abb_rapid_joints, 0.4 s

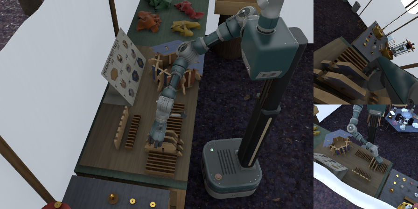R joints 56 6 -84 70 52 -41 -11, 546 190 912, 20 -4 -98, 27 96 1, 9, tips 15 33 125, 24 57 127, 6 58 126, -10 40 66, -22 39 60. Torso joints 860. Base. Camera 570 966 2191, -3 -63 -78, -100 9 -4
MoveAbsJ [55.8,6.2,-84.3,70.0,51.9,-41.1,-10.8], vmax, fine, tool0;
g_MoveTo 9.4;
Set_thumb [14.8,32.8,125.2];
Set_index [24.4,56.9,126.6];
Set_middle [6.3,57.5,126.2];
Set_ring [-9.9,40.4,66.0];
Set_little [-21.6,38.9,60.0];
Set_torso [860.4];
Set_base [0.0,0.0,0.0];

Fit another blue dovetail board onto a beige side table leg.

MoveAbsJ [56.0,6.4,-84.2,70.5,51.9,-41.5,-10.6], vmax, fine, tool0;
g_MoveTo 0.0;
Set_thumb [16.8,53.4,118.1];
Set_index [22.1,45.8,122.4];
Set_middle [5.4,49.8,122.1];
Set_ring [-9.9,40.4,63.5];
Set_little [-20.6,38.9,57.5];
